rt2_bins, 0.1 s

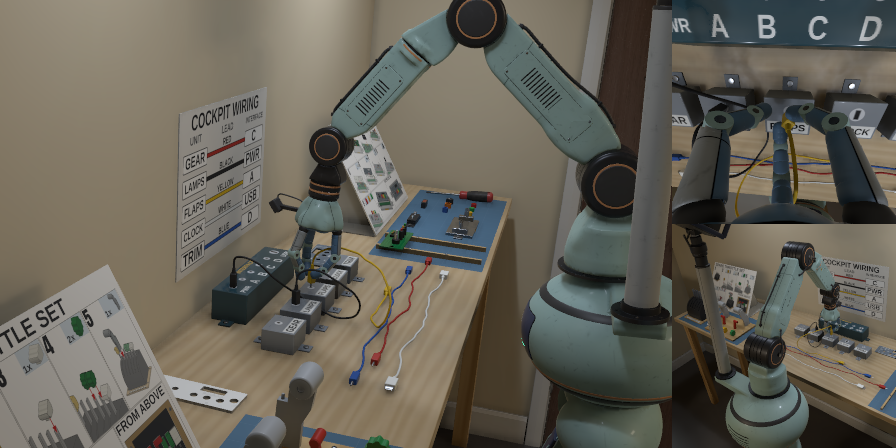R 520 68 74, 8 7 -99, -47 -87 -10, 16, tips 0 -24 147, 13 3 145, -10 1 143. Base. Camera 95 1558 636, 24 -93 -29, -96 -27 7

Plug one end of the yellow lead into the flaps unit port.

0 128 128 128 128 128 128 253 128 128 128 127 129 128 128 130 129 128 128 128
